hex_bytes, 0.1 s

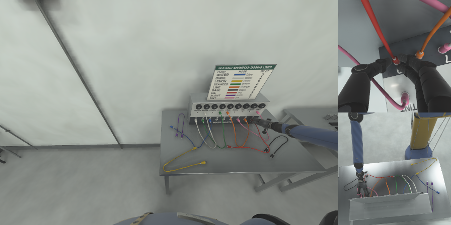R 820 809 733, 2 61 80, -94 -26 23, 14, tips 0 -19 177, 15 17 178, -15 17 178. Base. Camera 1746, 0 68 73, 100 1 0

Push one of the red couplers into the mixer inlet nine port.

800800800800800800F928008128008007F07FF8007F0800800800800
